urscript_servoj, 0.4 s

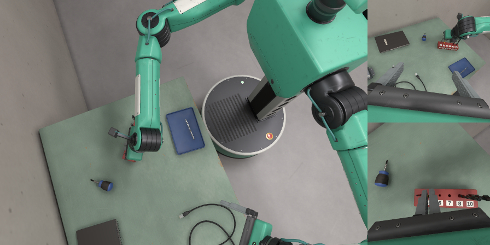R joints 83 -1 -90 68 -126 91 -83, 710 76 932, 44 -22 -87, -45 -89 0, 4. L joints 10 80 17 116 -73 70 -15, 523 415 1163, 56 -53 -64, -67 -74 2, 110. Torso joints 619. Camera 572 282 1820, -10 -23 -97, -93 37 1
servoj([1.4500, -0.0239, -1.5622, 1.1899, -2.2031, 1.5925, -1.4520]) # right
rq_move(245) # right
servoj([0.1752, 1.4039, 0.2930, 2.0180, -1.2732, 1.2149, -0.2586]) # left
rq_move(0) # left
set_torso([0.619])

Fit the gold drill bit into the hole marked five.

servoj([1.4409, -0.0234, -1.5688, 1.1872, -2.2083, 1.5818, -1.4487]) # right
rq_move(255) # right
servoj([0.1766, 1.4061, 0.2893, 2.0168, -1.2718, 1.2125, -0.2599]) # left
